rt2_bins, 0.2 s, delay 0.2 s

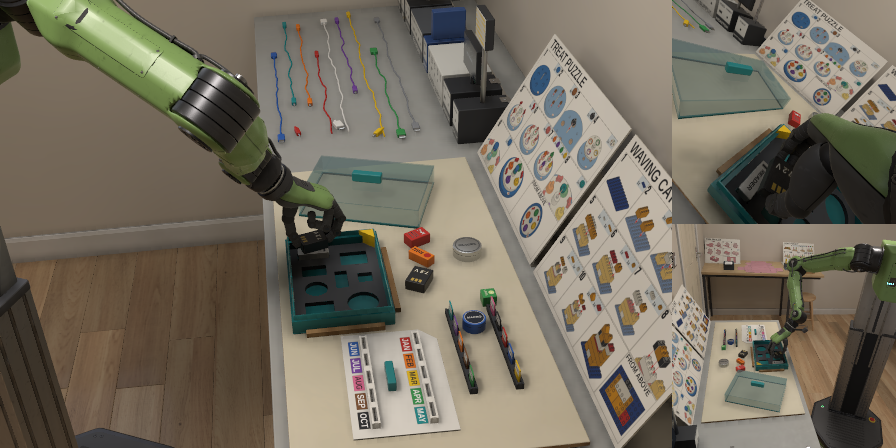R 269 -479 896, 1 -1 -100, 65 -76 1, 42, tips 15 17 125, 24 74 125, 6 75 126, -10 42 56. Base. Camera -925 -1016 1789, 77 32 -55, 35 -94 -5

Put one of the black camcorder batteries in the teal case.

0 137 109 125 119 122 110 183 128 128 128 128 128 128 128 128 128 128 128 128 128 128 128
